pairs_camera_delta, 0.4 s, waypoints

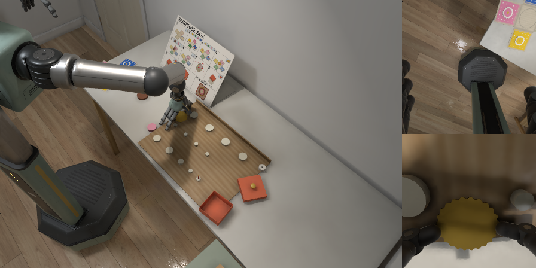R -104 -88 1577, 0 57 82, -75 55 -37, 58, tips 0 -40 132, 23 101 130, 0 36 132, -23 102 130. L -729 -566 1437, -1 58 82, 91 34 -23, 126, tips 0 76 145, 23 -74 147, 0 -74 147, -23 -74 147. Base. Camera 1252, 1 -58 -82

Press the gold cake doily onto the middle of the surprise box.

R: position x=-1 y=+3 z=+2 rotation rx=-0.4 ry=-0.3 rz=+0.2 grip=-15 thumb thumb_x=+0 thumb_y=+9 thumb_z=+0 index index_x=+0 index_y=-10 index_z=+8 middle middle_x=+0 middle_y=-14 middle_z=-4 ring ring_x=+0 ring_y=-10 ring_z=+9 | L: position x=+0 y=+0 z=+0 rotation rx=-0.1 ry=+0.0 rz=+0.0 | base forward=+0 left=+0 turn_left=+0.0
